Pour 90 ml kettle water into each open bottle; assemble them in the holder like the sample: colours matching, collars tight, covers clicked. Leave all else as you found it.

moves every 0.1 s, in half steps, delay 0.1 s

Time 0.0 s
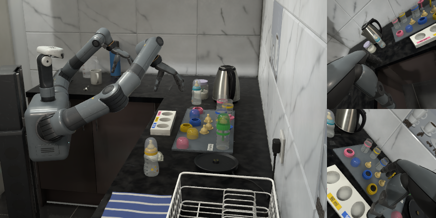C518 R506628711500600501599500516096t517487622i529606624m506607625r482607621e451615630 L443627804500600501401500485096t517513622i529394623m506393625r482393621e354640816

hold
R500498500 L500498500
R500490500e500492500 L500492500e500492500
R500482500e500482500 L500482500e500482500
R500474500e500472500 L499472498e500472500
R499466498e500464500 L499466498e500466500
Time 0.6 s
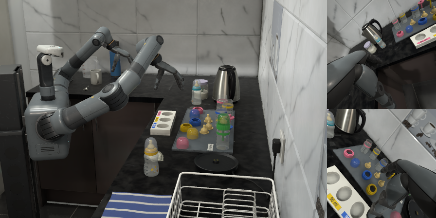C518 R506625711500600500599500516096t517487622i529606624m506607625r482607621e451611631 L443625804500600501401500485096t517513622i529394623m506393625r482393621e354637816

R497458499e500460500 L500458500e500460500
R498450501e499456503 L500450500e502454499
R500450500e499454503 L499450498e502452499
R500454500e498456501 L500454500e500454500
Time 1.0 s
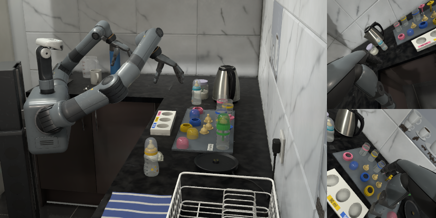C518 R506615712500600501599500516096t517487622i529606624m506607625r482607621e451602631 L443615804500600501401500485096t517513622i529394623m506393625r482393621e355627815

R500458500e500460500 L500458500e500458500
R500458500e500460500 L500458500e500460500
R500460500e500458500 L500458500e500460500
R499458498e500458500 L500458500e500458500
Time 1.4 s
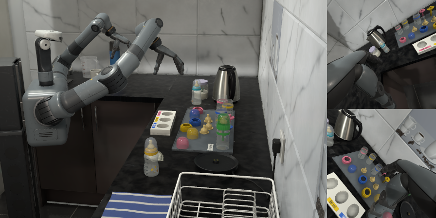C518 R506606712500600501599500516096t517487622i529606624m506607625r482607621e451593631 L443605804500600501401500485096t517513622i529394623m506393625r482393621e355618815

R499458498e499458498 L500460500e500460500
R502462499e500462500 L499462498e500462500
R500464500e500464500 L500462500e500464500
R500462500e500462500 L500462500e500462500
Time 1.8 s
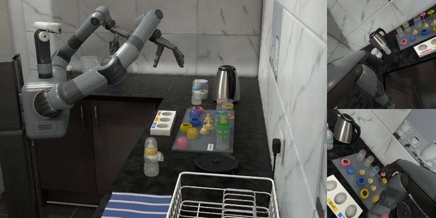C518 R506597711500600501599500516096t517487622i529606624m506607625r482607621e451584631 L443597804500600501401500485096t517513622i529394623m506393625r482393621e355609815

R500462500e500462500 L500462500e498462501
R500460500e502460499 L499462498e498462501
R500458500e502458499 L500458500e500460500
R499458498e500456500 L500456500e500456500
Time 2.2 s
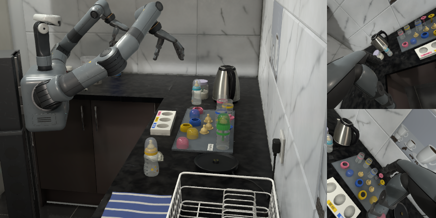C518 R506589711500600501599500516096t517487622i529606624m506607625r482607621e451575631 L443588804500600501401500485096t517513622i529394623m506393625r482393621e355600815

R500456500e500458500 L500456500e500456500
R500456500e500458500 L499458498e500458500
R500458500e500456500 L498456501e500458500
R499460498e499458498 L498458501e500460500
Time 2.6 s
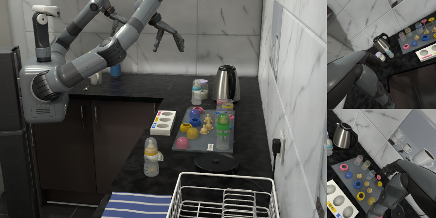C518 R506579712500600501599500516096t517487622i529606624m506607625r482607621e451566631 L443579804500600501401500485096t517513622i529394623m506393625r482393621e355591815

R499458498e500460500 L500458500e500458500
R500458500e500460500 L501458497e500458500
R500460500e500458500 L499460498e500460500
R500460500e500460500 L500462500e500460500
